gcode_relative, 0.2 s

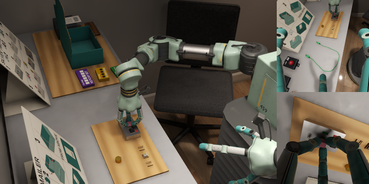R 514 -291 62, -1 -2 -100, 22 98 -3, 13, tips 0 -13 147, 13 8 147, -13 8 146. L 439 184 343, 33 -76 -56, -82 -53 24, 142, tips 0 82 147, 71 -41 147, -71 -41 147. Base. Camera 887 660 1040, -31 -71 -63, -92 39 0

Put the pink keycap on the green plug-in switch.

T1 G91 G1 X0.0 Y-0.4 Z-2.0 A0.0 B0.0 C0.0 S0.0
